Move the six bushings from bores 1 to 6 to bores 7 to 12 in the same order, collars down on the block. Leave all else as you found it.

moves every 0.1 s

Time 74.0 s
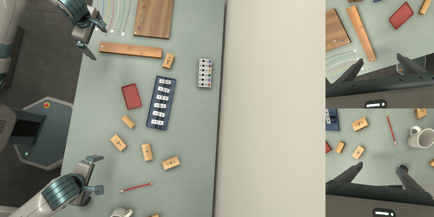C581 R434708216500600500471500404128e363653170 L432702355500600500471500404128e363661399

R499499499 L499499499
R499497499 L499496499
R498491500e502494502 L499491500e502492499
R498483500e502485502 L498482500e501484499
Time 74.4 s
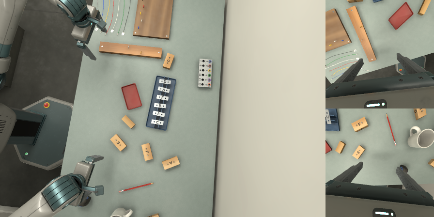C581 R434707216500600500471500404128e363653170 L432702355500600500471500404128e364661399

R498474500e501477502 L498474500e501476499
R498468499e501474504 L498468499e502472497
R499468499e502474504 L499467499e502471497
R499469499e502475503 L499469499e502471497
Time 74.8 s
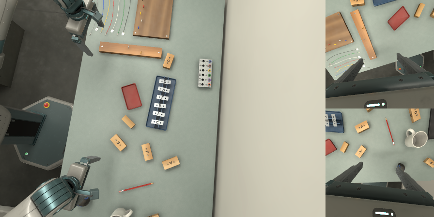C581 R434696216500600500471500404128e363644170 L432690355500600500472500404128e364652398

R499473499e502476502 L499472499e502473499
R499474500e502476502 L498473499e502474499
R498473499e502475502 L498473499e502474499
R498473500e502475502 L498473500e501473499
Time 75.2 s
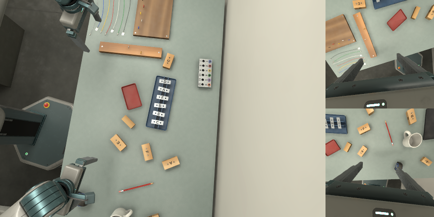C581 R434686216500600500471500404128e363634170 L432681355500600500471500404128e364642398

R498474499e502476501 L499474500e501474499
R499480499e503478500 L499479499e501477500
R499488499 L499487499
hold
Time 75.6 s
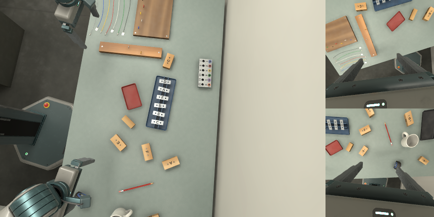C581 R434680216500600500471500404128e363626170 L432675355500600500471500404128e364634399

hold
hold
hold
hold
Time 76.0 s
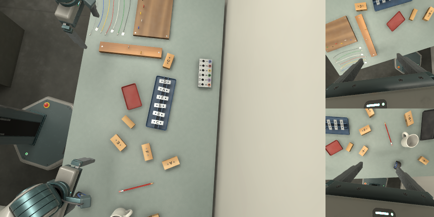C581 R434680216500600500471500404128e363626170 L432675356500600500471500404128e364634399

hold
B504503500
B511508500
L500500500 B520514500
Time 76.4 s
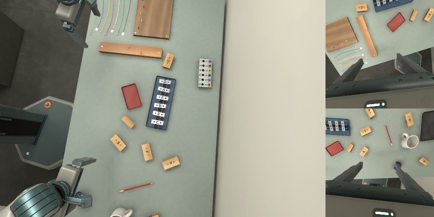C581 R437680217500600500471500404128e366626171 L434674356500600500471500404128e366634399

B529521500
B538527500
B544531500
B549535500
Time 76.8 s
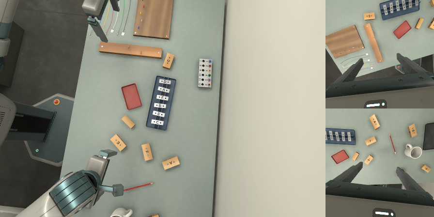C581 R457680224500600500471500404128e383626177 L455675363500600500472500404128e383634405

B553538500
B555539499
B555539499
B553538500
